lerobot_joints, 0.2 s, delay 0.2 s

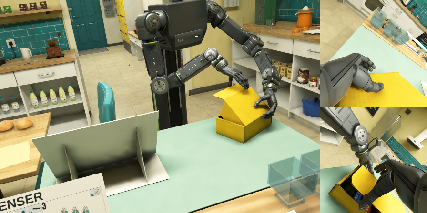R joints 4 3 -49 120 -26 -80 36, 412 38 185, 24 4 -97, 96 17 24, 81, tips 13 -12 103, 17 89 104, 4 89 106, -11 90 102, -24 88 86. L joints 42 31 -68 73 94 -28 51, 547 26 110, -19 -91 -37, -86 -3 50, 43, tips 14 -11 105, 17 -67 105, 4 -68 105, -11 -76 102, -23 -71 92. Torso joints 807. Base. Camera 1196 -939 636, -77 51 -39, 58 80 -11
{"right_j1.pos": 4.2, "right_j2.pos": 3.5, "right_j3.pos": -49.1, "right_j4.pos": 120.3, "right_j5.pos": -25.8, "right_j6.pos": -79.6, "right_j7.pos": 36.0, "right_grip.pos": 100, "right_thumb_x.pos": 12.8, "right_thumb_y.pos": -11.9, "right_thumb_z.pos": 102.6, "right_index_x.pos": 17.4, "right_index_y.pos": 88.8, "right_index_z.pos": 104.3, "right_middle_x.pos": 3.8, "right_middle_y.pos": 89.5, "right_middle_z.pos": 105.6, "right_ring_x.pos": -10.6, "right_ring_y.pos": 90.0, "right_ring_z.pos": 102.2, "right_little_x.pos": -23.9, "right_little_y.pos": 88.2, "right_little_z.pos": 85.5, "left_j1.pos": 41.8, "left_j2.pos": 30.8, "left_j3.pos": -68.3, "left_j4.pos": 72.7, "left_j5.pos": 93.8, "left_j6.pos": -28.1, "left_j7.pos": 51.2, "left_grip.pos": 54, "left_thumb_x.pos": 14.1, "left_thumb_y.pos": -11.4, "left_thumb_z.pos": 104.8, "left_index_x.pos": 17.5, "left_index_y.pos": -67.1, "left_index_z.pos": 105.2, "left_middle_x.pos": 3.7, "left_middle_y.pos": -67.7, "left_middle_z.pos": 105.3, "left_ring_x.pos": -10.9, "left_ring_y.pos": -76.2, "left_ring_z.pos": 102.2, "left_little_x.pos": -22.8, "left_little_y.pos": -71.4, "left_little_z.pos": 91.5, "t1.pos": 807.5, "forward.pos": 0.0, "left.pos": 0.0, "turn_left.pos": 0.0}

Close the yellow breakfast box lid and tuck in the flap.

{"right_j1.pos": 1.1, "right_j2.pos": 7.0, "right_j3.pos": -51.0, "right_j4.pos": 117.0, "right_j5.pos": -34.9, "right_j6.pos": -66.7, "right_j7.pos": 43.7, "right_grip.pos": 94, "right_thumb_x.pos": 12.0, "right_thumb_y.pos": -10.4, "right_thumb_z.pos": 103.8, "right_index_x.pos": 17.4, "right_index_y.pos": 88.7, "right_index_z.pos": 104.3, "right_middle_x.pos": 3.8, "right_middle_y.pos": 89.5, "right_middle_z.pos": 105.6, "right_ring_x.pos": -10.6, "right_ring_y.pos": 90.1, "right_ring_z.pos": 102.2, "right_little_x.pos": -23.9, "right_little_y.pos": 88.3, "right_little_z.pos": 85.8, "left_j1.pos": 41.8, "left_j2.pos": 30.7, "left_j3.pos": -68.3, "left_j4.pos": 72.5, "left_j5.pos": 93.9, "left_j6.pos": -28.1, "left_j7.pos": 51.0, "left_grip.pos": 54, "left_thumb_x.pos": 12.3, "left_thumb_y.pos": -11.4, "left_thumb_z.pos": 104.7, "left_index_x.pos": 17.4, "left_index_y.pos": -67.3, "left_index_z.pos": 105.2, "left_middle_x.pos": 3.7, "left_middle_y.pos": -67.9, "left_middle_z.pos": 105.3, "left_ring_x.pos": -11.0, "left_ring_y.pos": -76.0, "left_ring_z.pos": 102.2, "left_little_x.pos": -23.2, "left_little_y.pos": -70.9, "left_little_z.pos": 91.6, "t1.pos": 807.4, "forward.pos": 0.1, "left.pos": -0.1, "turn_left.pos": 0.0}
